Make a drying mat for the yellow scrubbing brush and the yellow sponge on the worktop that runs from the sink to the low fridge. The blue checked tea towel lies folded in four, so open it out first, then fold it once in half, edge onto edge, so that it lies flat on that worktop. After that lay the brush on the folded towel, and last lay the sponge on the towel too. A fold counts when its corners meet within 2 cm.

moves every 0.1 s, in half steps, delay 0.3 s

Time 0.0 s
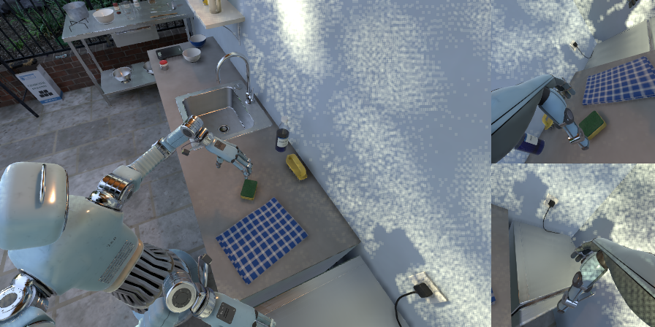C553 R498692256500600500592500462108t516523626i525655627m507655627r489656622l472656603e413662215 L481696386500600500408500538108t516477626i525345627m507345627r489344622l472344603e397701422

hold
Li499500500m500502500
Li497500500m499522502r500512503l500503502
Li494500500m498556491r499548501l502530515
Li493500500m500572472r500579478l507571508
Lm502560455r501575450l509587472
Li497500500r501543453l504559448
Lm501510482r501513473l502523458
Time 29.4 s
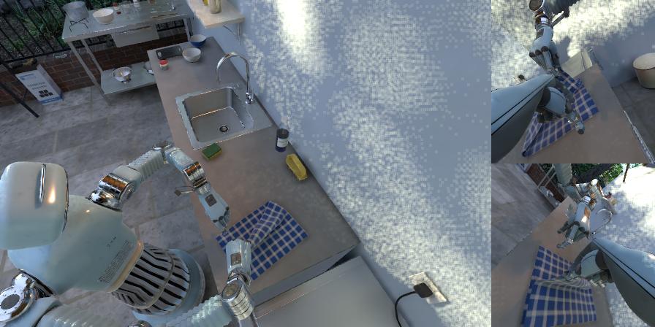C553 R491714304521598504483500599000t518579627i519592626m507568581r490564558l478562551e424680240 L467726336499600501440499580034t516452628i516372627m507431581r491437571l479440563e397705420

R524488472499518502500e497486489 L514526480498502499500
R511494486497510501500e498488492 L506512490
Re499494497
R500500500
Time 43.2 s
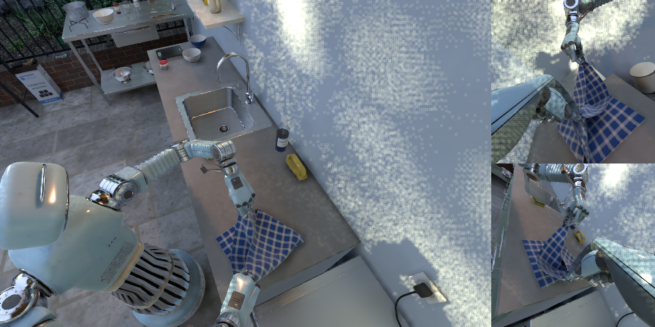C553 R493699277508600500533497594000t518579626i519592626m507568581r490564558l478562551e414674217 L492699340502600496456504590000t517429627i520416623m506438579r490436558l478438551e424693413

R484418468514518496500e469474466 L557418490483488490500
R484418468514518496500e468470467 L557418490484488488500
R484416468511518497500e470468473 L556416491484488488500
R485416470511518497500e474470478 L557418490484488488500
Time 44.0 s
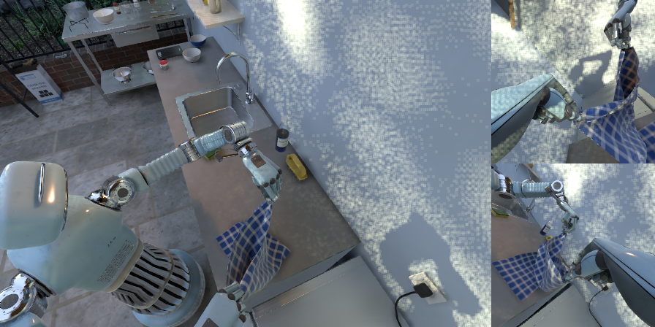C553 R487661263516598515558478579000t519579627i519592626m507568581r490564558l478562551e401661202 L519661334519595474445532577000t517429627i520416624m506438579r490436558l478438551e442679401

R489414487511512493500 L547416472488484481500
R490418489511512490500 L546418469488478477500
R491418492509510489500 L545418466488476474500
R491416495509510489500 L542418464488478474500
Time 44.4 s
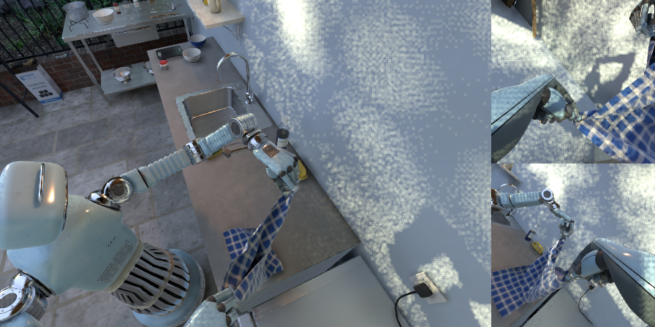C553 R485642260521595522565470570000t519579627i519592626m507568581r490564558l478562551e398654200 L531643329531589467442545568000t517429627i520416624m506438579r490436558l478438551e449672392

R494416499509510489500 L541418462488480477500
R493418500509508489500e491464507 L541418459490480478500
R493420500509508489500 L541418459490480478500
R493418500509508489500 L541418459488480477500
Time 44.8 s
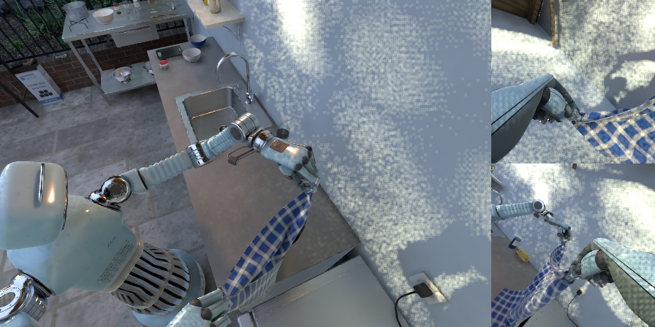C553 R484626259529592526567461563000t519579627i519592626m507568581r490564558l478562551e396649201 L540627323548581466441559555000t517429627i520416624m506438579r490436558l478438551e453668386

R495416501509510489500 L542418460488480477500
R494416503509510489500 L543420458490480478500
R492418502509508489500 L543418458490478478500
R493418500509508489500 L543418458490478478500
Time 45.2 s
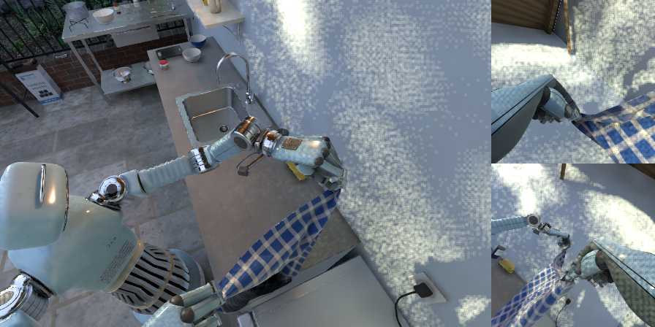C553 R483608259538588529567452556000t519579627i519592626m507568581r490564558l478562551e396641203 L550608314564570468444571542000t517429627i520416624m506438579r490436558l478438551e459661373

R495422501508510491500e495460520 L541422459490480478500
R495426501508508491500e493462519 L539428462490482478500
R495440501507506492500 L530440469492484482500
R496456500506506494500 L521458476496488486500
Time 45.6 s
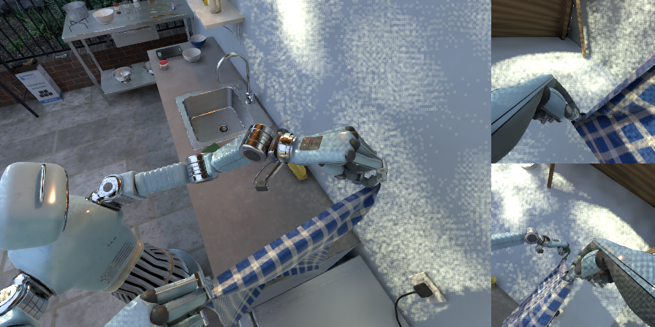C553 R483590260546583532567444548000t519579627i519591626m507568581r490564558l478562551e396633207 L561590306578557474450582529000t517429627i520416624m506438579r490436558l478438551e461650356

R497476501 L513478487498494492500
L505494496
hold
hold
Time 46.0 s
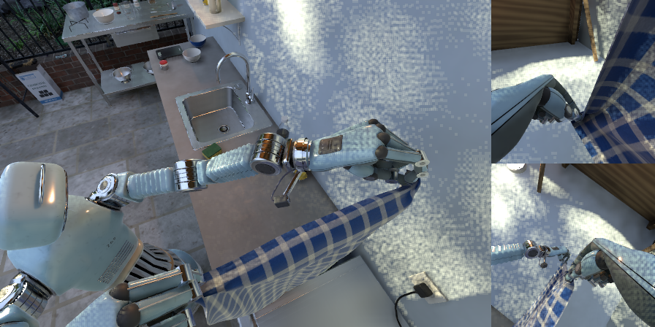C553 R482578260552579534566438543000t519579627i519592626m507568581r490564558l478562551e395626212 L567578300586547479457588520000t517429627i520416624m506438579r490436558l478438551e456635339

hold
hold
hold
hold
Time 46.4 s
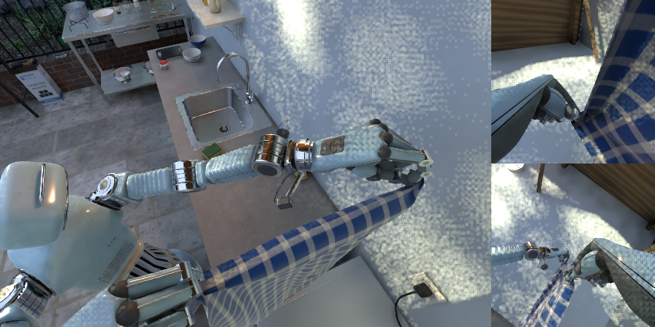C553 R482578260552579533566438543000t519579627i519591626m507568581r490564558l478562551e395626212 L567578300586546480457588520000t517429627i520416624m506438579r490436558l478438551e456635338

hold
hold
hold
hold
